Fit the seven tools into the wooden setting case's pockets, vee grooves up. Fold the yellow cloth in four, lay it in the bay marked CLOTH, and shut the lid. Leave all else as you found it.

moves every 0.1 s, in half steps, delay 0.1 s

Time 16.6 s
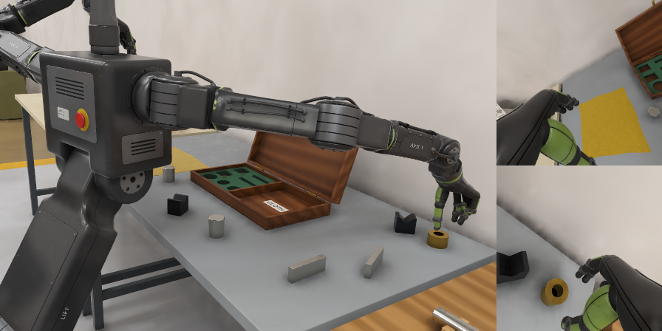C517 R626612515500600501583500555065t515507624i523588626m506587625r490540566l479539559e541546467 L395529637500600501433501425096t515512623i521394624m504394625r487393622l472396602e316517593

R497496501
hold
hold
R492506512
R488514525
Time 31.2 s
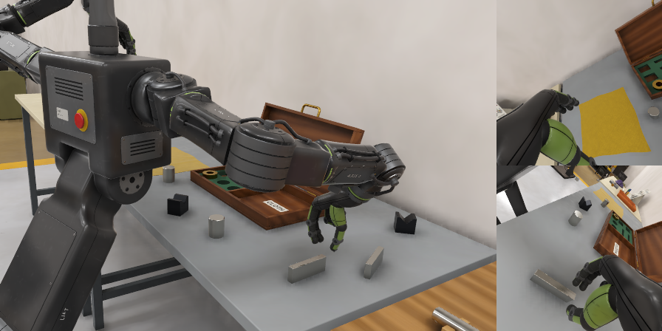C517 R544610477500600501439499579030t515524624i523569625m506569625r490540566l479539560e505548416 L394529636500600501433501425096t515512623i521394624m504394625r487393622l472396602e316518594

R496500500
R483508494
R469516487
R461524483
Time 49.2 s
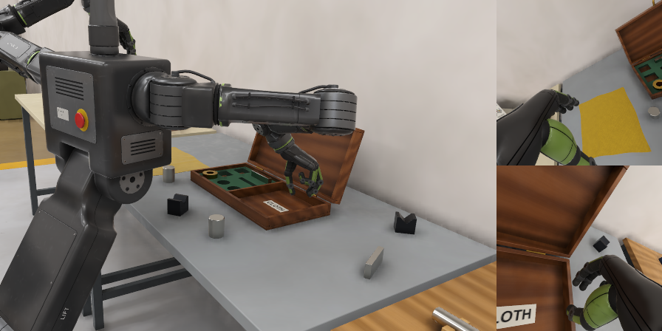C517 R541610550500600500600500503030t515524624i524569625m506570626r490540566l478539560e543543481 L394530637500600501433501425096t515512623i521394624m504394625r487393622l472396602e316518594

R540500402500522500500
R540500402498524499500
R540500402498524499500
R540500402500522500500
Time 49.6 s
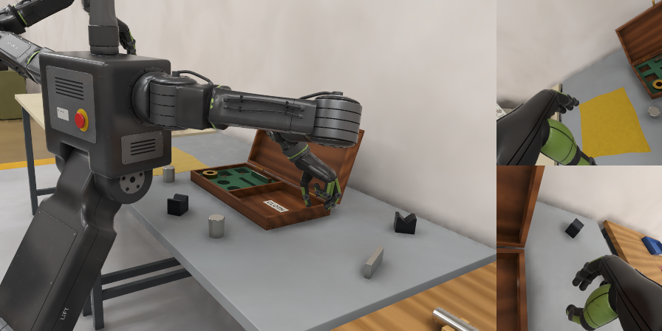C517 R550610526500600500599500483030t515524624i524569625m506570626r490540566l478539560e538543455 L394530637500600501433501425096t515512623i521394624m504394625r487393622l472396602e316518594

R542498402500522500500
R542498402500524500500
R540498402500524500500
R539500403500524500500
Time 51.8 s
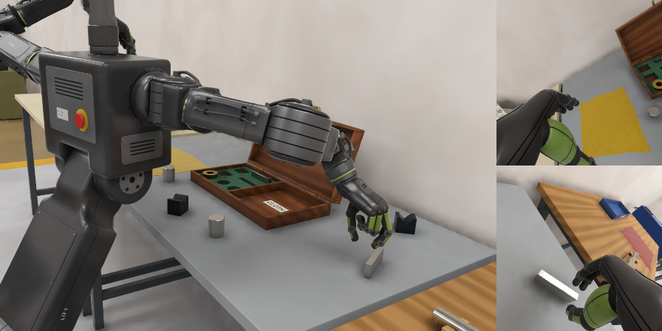C517 R568611483500600500586500450030t515524624i524569625m506570626r490540566l478539560e520542427 L394529636500600501433501425096t515512623i521394624m504394625r487393622l472396602e316518594

R531532522
R518534513
R505534503
R501528498
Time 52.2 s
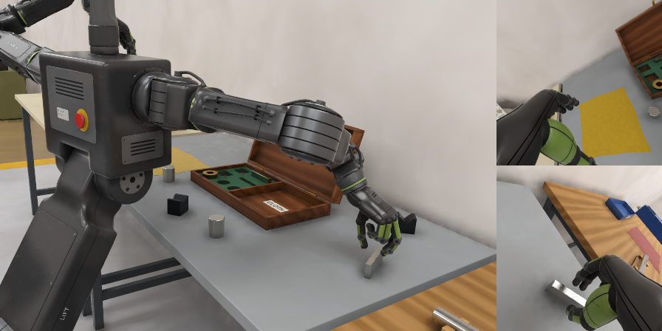C517 R575618488500600500586500449030t515524624i524569625m506570626r490540566l478539560e526543434 L395529637500600501433501425096t515512623i521394624m504394625r487393622l472396602e316518594

R499518497
R498508499
R499502502
hold
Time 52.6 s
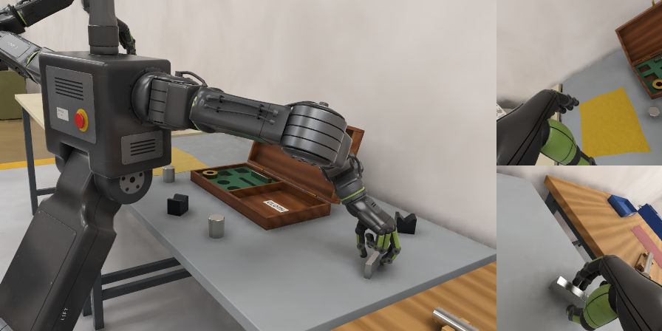C517 R575623487500600500586500449030t515524624i524569625m506570626r490540566l478539560e527544435 L394529637500600501433501425096t515512623i521394624m504394625r487393622l472396602e316518594

Rt500506500i500495500m500493499
Rt500512500i500489500m500488499
Ri500489500m500489500
Rt501508498i499497499m500497499r500500499l501500499
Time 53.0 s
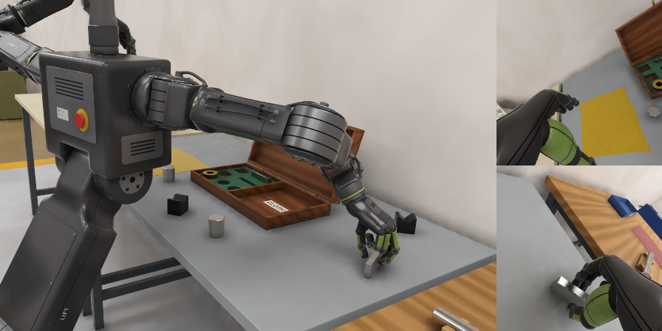C517 R575623487500600500586500449020t515529624i524565625m507564625r490540566l478539560e527544435 L394529637500600501433501425096t515512623i521394624m504394625r487393622l472396602e316518594

Rt502518492i498494496m499493495r500500497l501501498
Rt504530484i497488493m499487491l501500497
Rt504531483i498484493m499484491r500500497l501500497
Rt504532483i498481493m499482491r500500497l501500497
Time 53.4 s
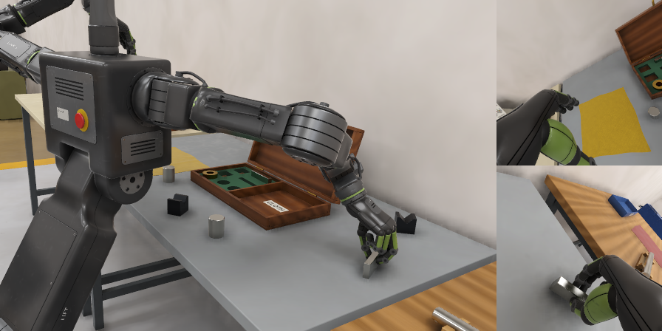C517 R575623487500600500586500449008t516538622i522561624m506561624r490540563l479539557e527544435 L395529637500600501433501425096t515512623i521394624m504394625r487393622l472396602e316518594

Rm498481491r500500497
Rr500500497l500500498
Rr500501497l500500498
hold
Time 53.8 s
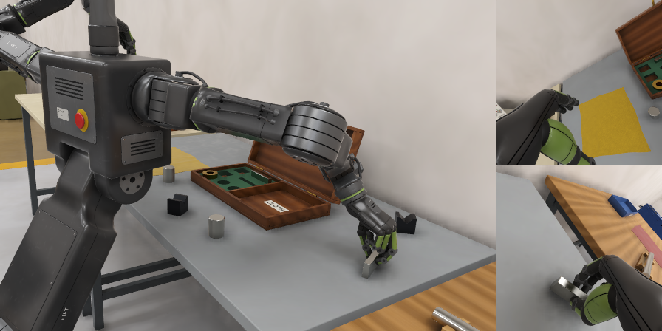C517 R575623488500600500586500449007t515537622i523560624m501559624r490540560l479539555e527544435 L394529637500600501433501425096t515512623i521394624m504394625r487393622l472396602e316518594

Rt503533482m505484491r500501498l500501498
R498496499
R498494499
Rt500533482m499485492r500501499l500501499
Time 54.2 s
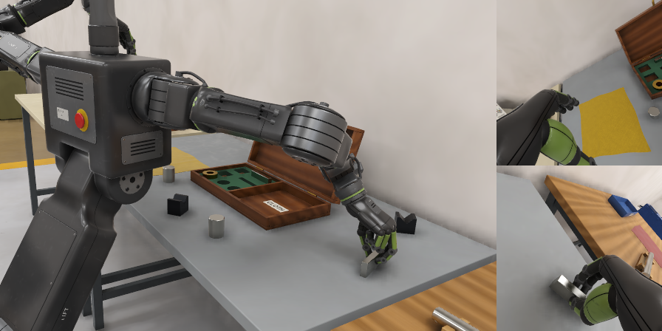C517 R574623487500600500586500449007t518537623i524560624m506559624r490541558l479540552e527544435 L394529637500600501433501425096t515512623i521394624m504394625r487393622l472396602e316518594

hold
Rt500532483m499485492r500501499l500501499
hold
R500484500m502484491r499501499l500501499
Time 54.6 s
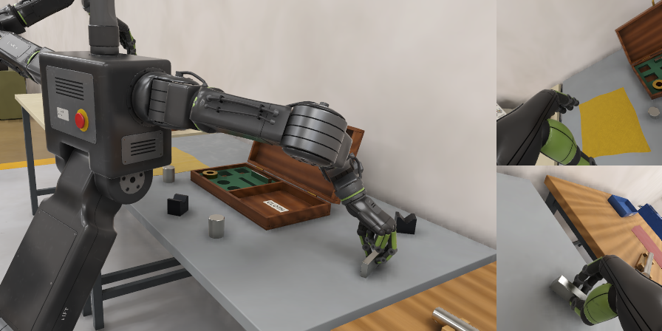C517 R575623487500600500586500449007t516537623i524560624m503559624r490542557l478541552e527544435 L395529637500600501433501425096t515512623i521394624m504394625r487393622l472396602e316518594

R499464502
R490442515500496500500
R474428539500490500500t500531484i497484493m496485492r500501500
R459434565500482500500
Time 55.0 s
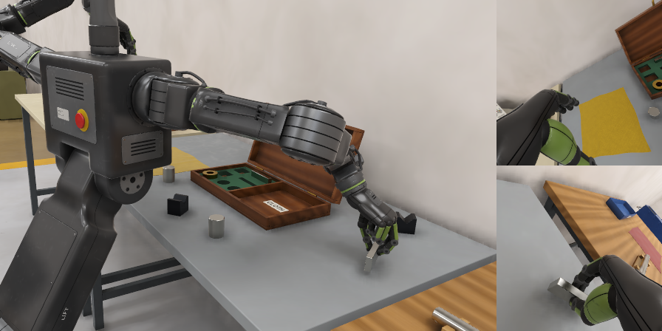C517 R573615490500600500587500451007t515537623i524559624m510560624r490542556l478542551e526543434 L395529636500600501433501425096t515512623i521394624m504394625r487393622l472396602e316518594

R449462584500476500500t502529485i497486494
R445484593500474500500
R441494596500474500500
R442494594500474500500t505529485m498482491
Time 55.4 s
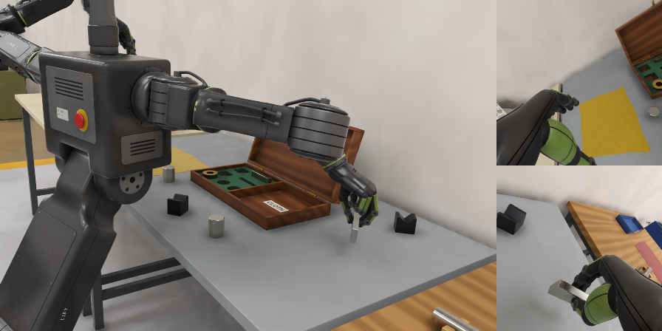C517 R564608505500600500594500465008t513537622i523559624m507561624r490543556l478542551e531543440 L394529637500600501433501425096t515512623i521394624m504394625r487393622l472396602e316518594

R442494594500474500500e536502576
R440492593499472502500
R440490593499472502500
R440492593500474500500
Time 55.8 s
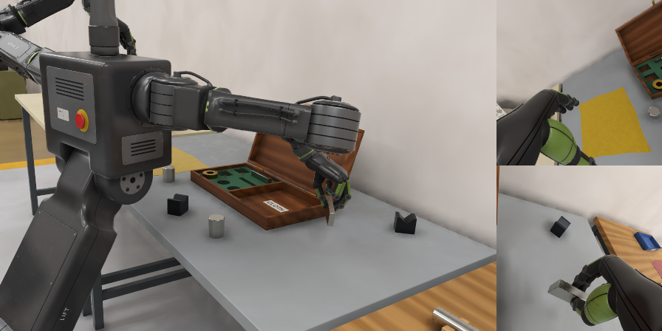C517 R552607526500600499599500484008t513537622i523559624m508561624r490543556l478542551e538544456 L395530637500600501433501425096t515512623i521394624m504394625r487393622l472396602e316518594

R440492593500474500500
R440492593500474500500e512500597
R443492592502474501500e506498592
R443492592502472501500e498498595
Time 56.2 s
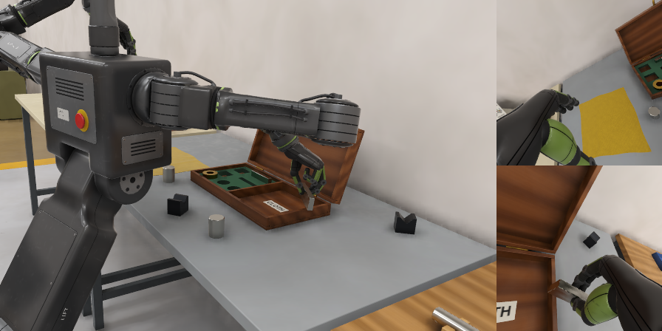C517 R540606547500600499600500504008t513537622i523559624m508561624r490543556l478542551e543546476 L395530637500600501433501425096t515512623i521394624m504394625r487393622l472396602e316518594

R441492591500472500500
R441492591500474500500t506530485
R442490590500474500500
R442492590502472501500e475498586
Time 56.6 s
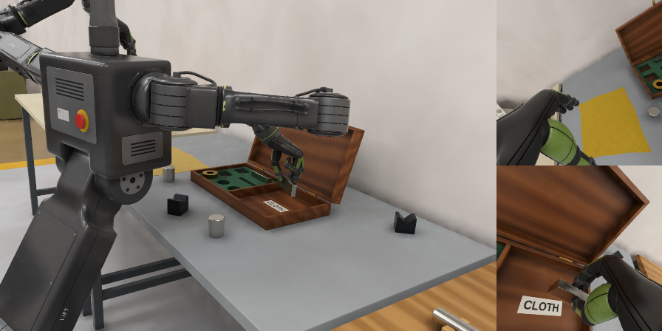C517 R528606568500600499597500524008t514537622i523559624m508561624r490543556l478542551e542546497 L394530637500600501433500425096t515512623i521394624m504394625r487393622l472396602e316518594

R442492590502472501500e473492581
R442492590502474501500
R442492590500474500500
R441490591501474498500
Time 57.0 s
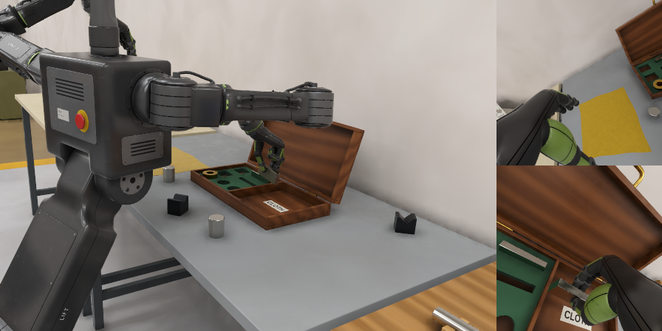C517 R516605588500600498590501543008t514537622i523559624m508560624r490543556l478542551e536546515 L394530637500600501433500425096t515512623i521394624m504394625r487393622l472396602e316518594

R441490591503474499500e452498574
R452506574502478501500e458504557
R471534546502486501500t505529486e472518533
R488550519502492501500e482530518
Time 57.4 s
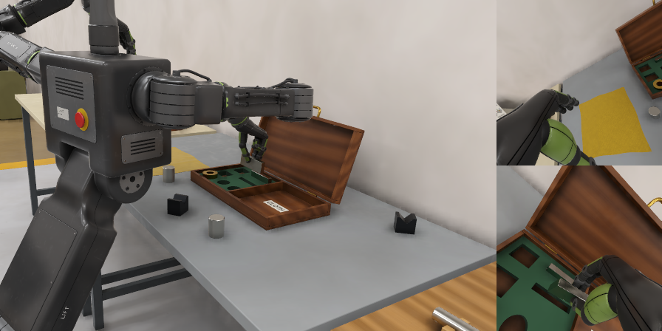C517 R504605608501600498581500559008t514537623i523559624m508560624r490543556l478542551e527546531 L394530637500600501433501425096t515512623i521394624m504394625r487393622l472396602e316517594

R499540502e493522505
R502522496
hold
hold
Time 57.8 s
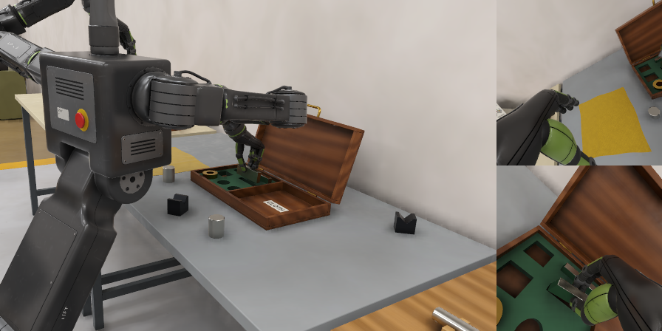C517 R503614611500600499578500562008t515536623i523559624m508560624r490543556l478542551e525551533 L394530637500600501433500425096t515512623i521394624m504394625r487393622l472396602e316518594

hold
Rt505529486
R500496496
R504496493i498486494
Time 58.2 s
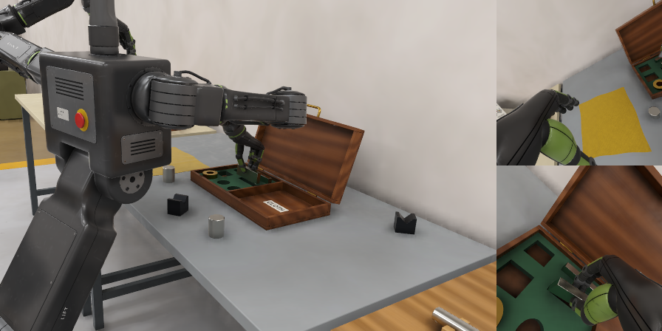C517 R502614611500600499578500562008t515536623i523559624m508560624r490543556l478542551e525551533 L394530637500600501433501425096t515512623i521394624m504394625r487393622l472396602e316518594

hold
hold
hold
R499498497499504497500t503528487i497487495m497485492
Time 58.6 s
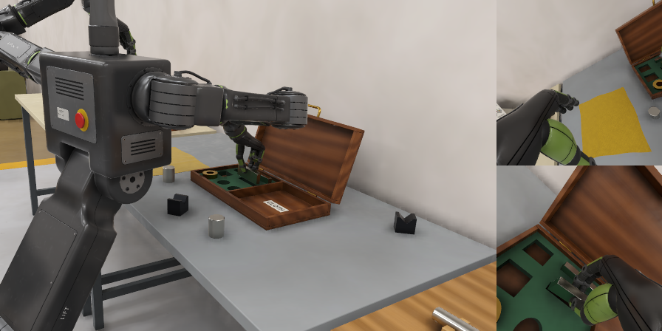C517 R503614611500600499578500562008t516536623i524559624m508559624r490543556l478542551e525551532 L394530637500600501433501425096t515512623i521394624m504394625r487393622l472396602e316518594

R499498497496506496500
R498500499493510496500
R498502499493512496500
R498502499496510496500t503529486i498485494
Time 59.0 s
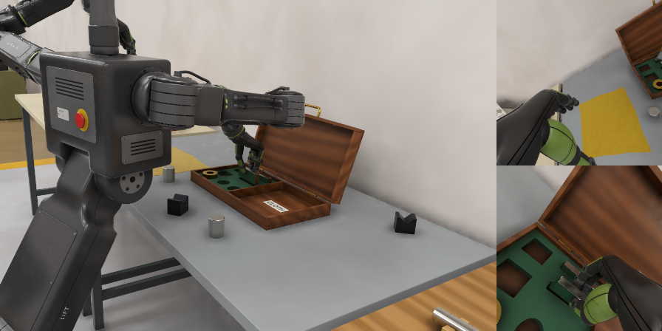C517 R503615611502600496581500558008t516536623i523560625m504559624r490543556l478542551e523552535 L394530637500600501433501425096t515512623i521394624m504394625r487393622l472396602e316518594

R501498498497506496500
R499496497t503530485i497485493
R500496496
R500498496
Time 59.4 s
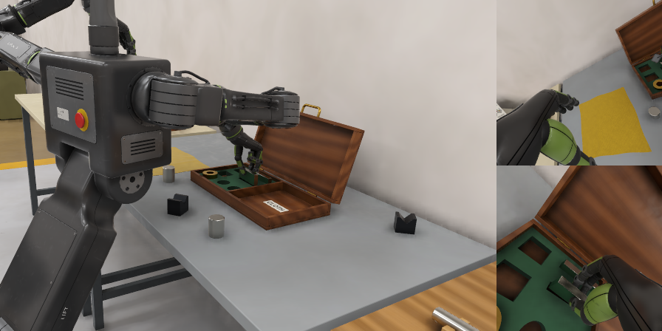C517 R503616611504600493584500554008t516536623i524560624m504559624r490543556l478542551e521552537 L394530637500600501433501425096t515512623i521394624m504394625r487393622l472396602e316518594

R502500496t503534483i498481492m501482491
R501502498t503535482i498480492
R501502498
R499502497t502535482
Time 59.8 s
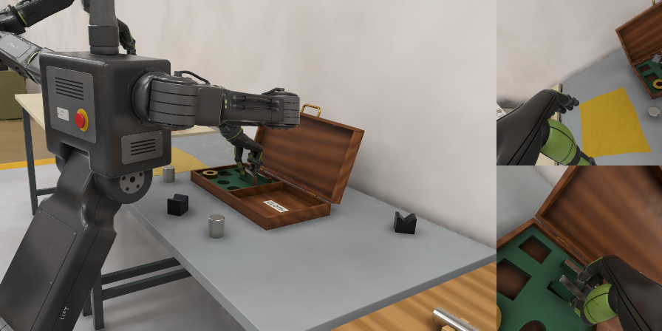C517 R503617611504600493584500554007t516536623i522560624m501557624r490543556l478542551e521553537 L394530637500600501433501425096t515512623i521394624m504394625r487393622l472396602e316518594

R499504497m504485492
Rt501534483i499481492
Rt501533484i499482492m505486492
Rt500532484
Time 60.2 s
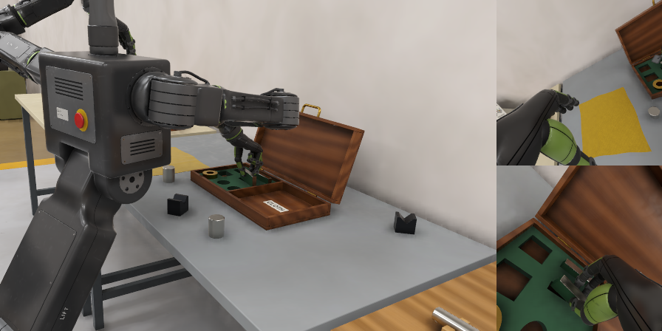C517 R503617611504600494584500554007t516536623i522559624m500556623r490543556l478542551e521553537 L394530637500600501433501425096t515512623i521394624m504394625r487393622l472396602e316518594

Rt500532485i498483493m503486493
Rt498530486i498485494m498488494
R499498497t498529487i498486494
R500492496t498527488i498487495m498489494
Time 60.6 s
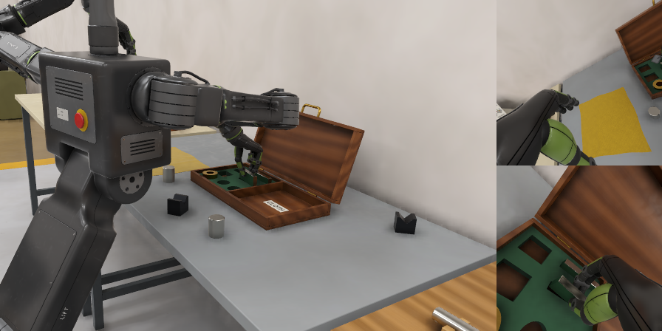C517 R503617611504600494584500554008t516535623i523559624m507557624r490543556l478542551e521553537 L394530637500600501433501425096t515512623i521394624m504394625r487393622l472396602e316518594

R500488496t498526489
R501484498500500500500i498488495m498488494
R501486498i498489496
R499490497t502526489i498490496
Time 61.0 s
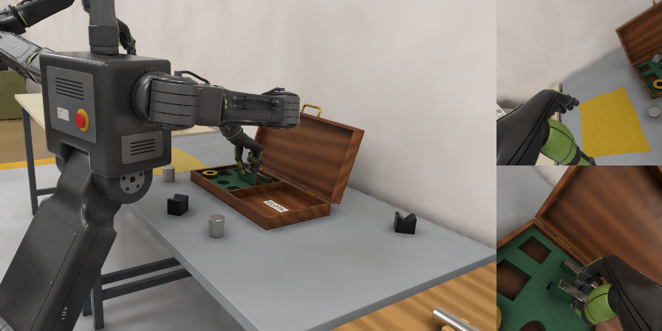C517 R503616611504600493584501554008t513535623i524558624m507559625r490543556l478542551e521552537 L394530637500600500433500425096t515512623i521394624m504394625r487393622l472396602e316518594

Rm499486493
hold
hold
R501498498500506500500
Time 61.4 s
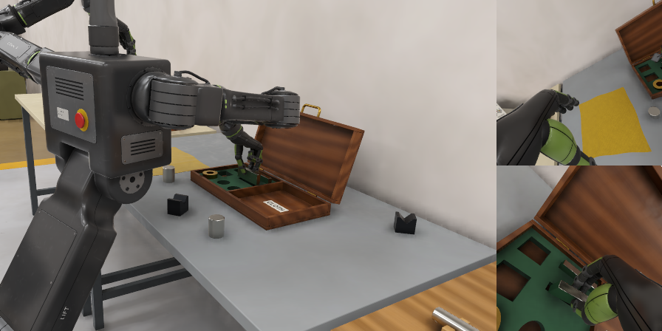C517 R503615611504600493584501554008t512535623i523558624m505559625r490543556l478542551e521552537 L394530637500600501433501425096t515512623i521394624m504394625r487393622l472396602e316518594

R500498500500512500500
R498498499498512499500
R500498500498510499500t504526489i498489496
R500498500
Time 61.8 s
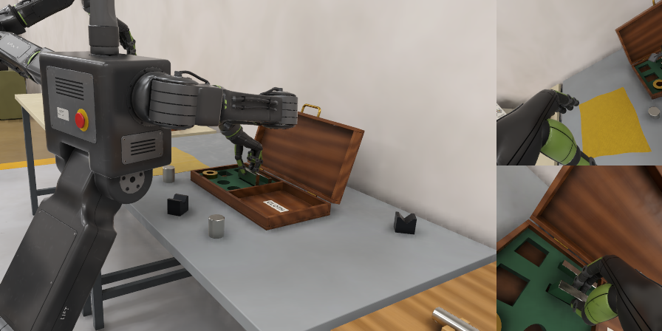C517 R503616611503600492587501549008t512535623i523558624m505559625r490543556l478542551e520553538 L394530637500600501433501425096t515512623i521394624m504394625r487393622l472396602e316518594

hold
hold
R500500496
R499502497
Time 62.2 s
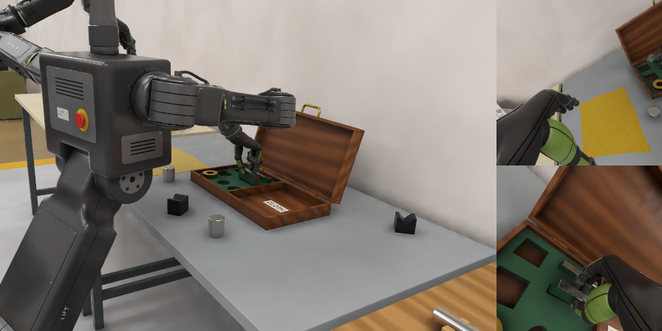C517 R503616611503600492589501546008t513535623i523558624m505559625r490543556l478542551e519553539 L394530637500600501433501425096t515512623i521394624m504394625r487393622l472396602e316518594

R501504498500502500500
R501504498
R500504496500500500500t504525490
hold
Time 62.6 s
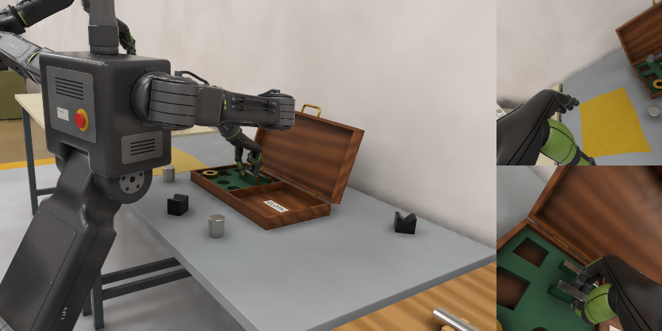C517 R503618611503600492589501546008t513535623i523558624m505559625r490543556l478542551e519554539 L394530637500600501433501425096t515512623i521394624m504394625r487393622l472396602e316518594

R499496497
hold
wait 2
R499500497t504524490i499490496m500487494
R499506497
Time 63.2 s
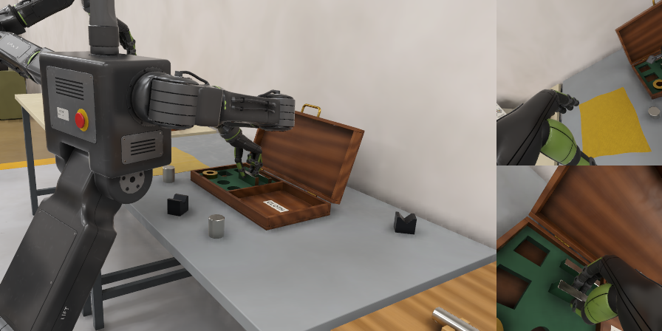C517 R503618611503600492589501546008t513535624i523558624m505559625r490543556l478542551e519554539 L394530637500600501433501425096t515512623i521394624m504394625r487393622l472396602e316518594

R500508496t504523491e496500504
R500508496t503518494i498493498m500490496
R499504497t501506498i499498499m500497498
Rt500499500i500501500m499501500
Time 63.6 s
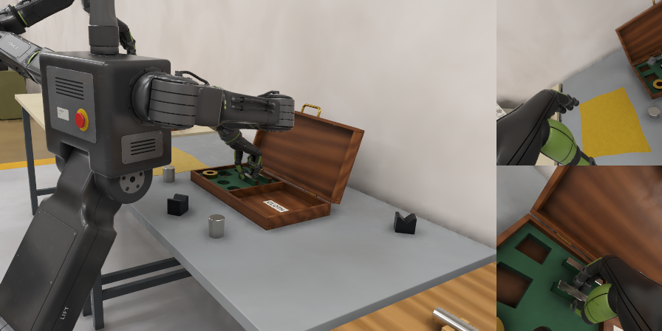C517 R503620611503600492589501546008t513535624i524558625m506559625r490543556l478542551e518555539 L394530637500600501433501425096t515512623i521394624m504394625r487393622l472396602e316518594

Rt500497500i500503500m499503500
Rt500496500i500505500m499505500
Rt501492500i500508500m500508500r500498503l501498504
Rt501494500i500506500m501505500r500499503l500499503
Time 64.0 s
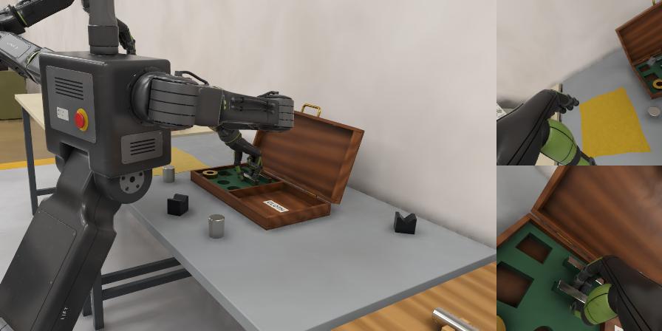C517 R503621611503600492589501546015t513532624i524561625m506562625r490543556l478542551e518555539 L394530637500600501433501425096t515512623i521394624m504394625r487393622l472396602e316518594

Rr500498506l501498506
Rt501499500l500499503
Rl500500503
Ri500500501r500500502l500500502
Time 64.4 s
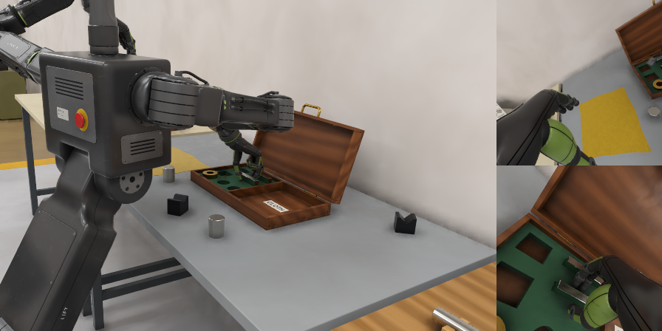C517 R503621611503600492589501546026t515526624i524567625m507568625r490541562l478540557e518555539 L394530637500600501433501425096t515512623i521394624m504394625r487393622l472396602e316518594

Rr500500502
Rr500500502
Rr500500502l501500501
Rl501500501
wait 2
R501478498i500501500
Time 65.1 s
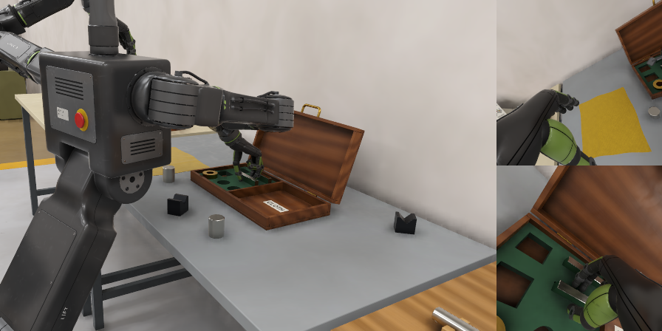C517 R503621611503600492589501546026t515526624i524567626m507568625r490541565l479540559e518555539 L394530637500600501433501425096t515512623i521394624m504394625r487393622l472396602e316518594

R504458496t500494500i500508499m500506500
R517444479502504501500t500482500i500519499m500518500
R536446460502506501500t500481500i500519500m500519500
R556460441502510501500e549470451
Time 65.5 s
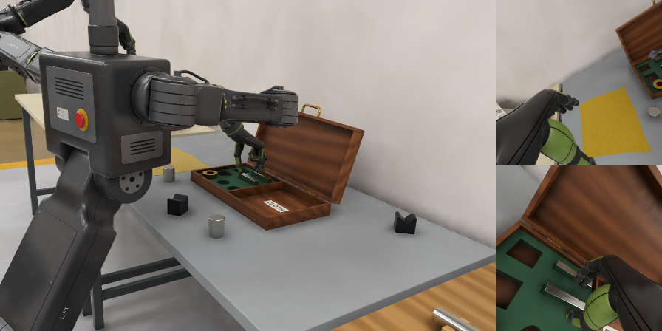C517 R505612609503600493590501544048t515516624i524579625m507579625r490541565l479540559e521552538 L394530637500600500433501425096t515512623i521394624m504394625r487393622l472396602e316518594

R570482427500514500500
R574490423500514500500i500501500
R572492422502514501500
R574490423502514501500
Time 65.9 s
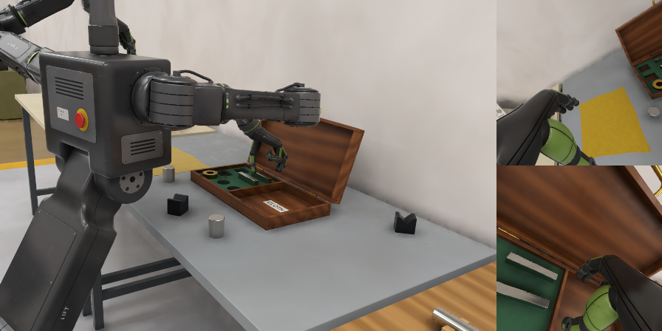C517 R519608593502600493593500536066t515506624i524587625m507587625r490541565l479540559e532548524 L394530637500600501433501425096t515512623i521394624m504394625r487393622l472396602e316518594

R574492423500514500500e536490422
R572492422500514500500e531488419
R572490422503514499500e527486419
R574492423503514499500
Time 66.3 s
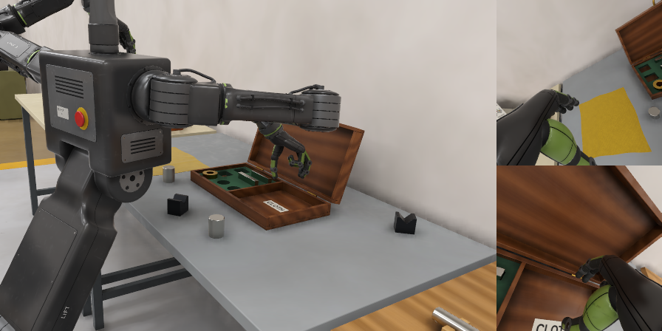C517 R535606577501600494597500526066t515506624i524587625m507587625r490541565l479540559e540546506 L394529637500600501433501425096t515512623i521394624m504394625r487393622l472396602e316518594

R572492422502516501500
R574486423502516501500
R574492423500514500500e505492418
R574492423500514500500e501488422
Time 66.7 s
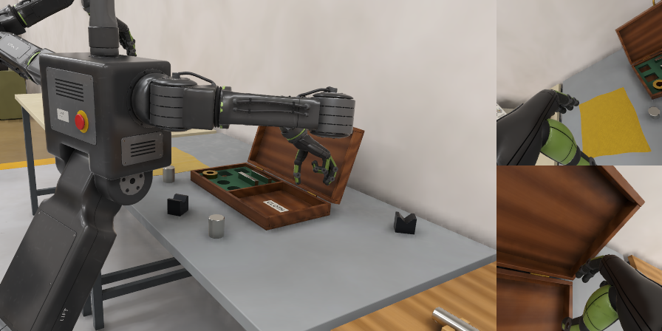C517 R550605560500600496599500515066t515506624i524587625m507587625r490541565l479540559e543545487 L394530637500600501433501425096t515512623i521394624m504394625r487393622l472396602e316518594

R574492423502514501500e496490422
R577494426503514499500e493496429
R581494431503516499500e491500442
R587498443502516501500e493498461
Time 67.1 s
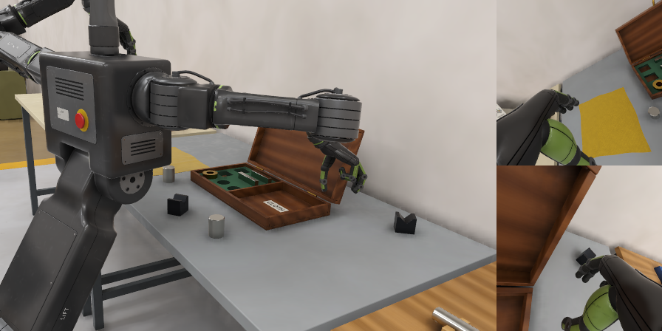C517 R569603542500600498600500502066t515506624i524587625m507587625r490541565l479540559e542543467 L394529637500600501433501425096t515512623i521394624m504394625r487393622l472396602e316518594

R592504454502516501500
R598508468501516498500
R599512480501516498500
R595512493503514499500
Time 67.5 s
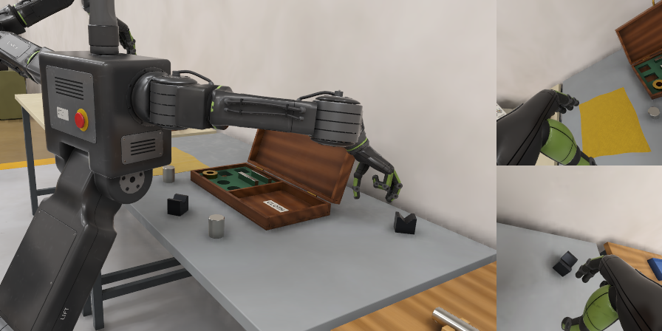C517 R587605535499600498600501492066t515506624i524587625m507587625r490541565l479540559e541543464 L394529637500600501433501425096t515512623i521394624m504394625r487393622l472396602e316518594

R585514504503512499500
R564510507502510496500
R537506507
R515502505501502498500
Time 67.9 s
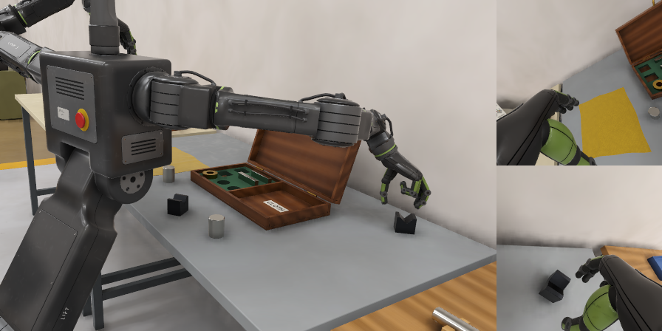C517 R604608535500600500599500483066t515506624i524587625m507587625r490541565l479540559e542545472 L395530637500600501433501425096t515512623i521394624m504394625r487393622l472396602e316518594

hold
hold
hold
R499498497
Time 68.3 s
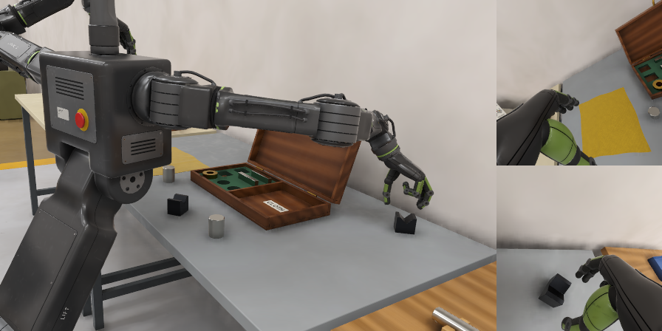C517 R605608535500600500599500483066t515506624i524587625m507587625r490541565l479540559e543546474 L395530637500600501433501425096t515512623i521394624m504394625r487393622l472396602e316518594

hold
R498498499
hold
R496498498
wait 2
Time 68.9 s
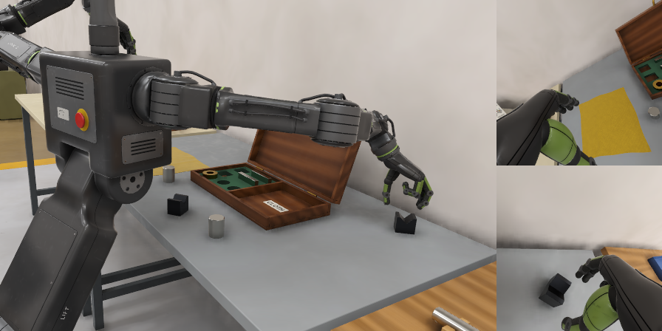C517 R604608535500600500599500483066t515506624i524587625m507587625r490541565l479540559e542546473 L395530637500600501433501425096t515512623i521394624m504394625r487393622l472396602e316518594

hold
R508506511500502500500e504498524
R517516524
R519522529
R517528524500502500500
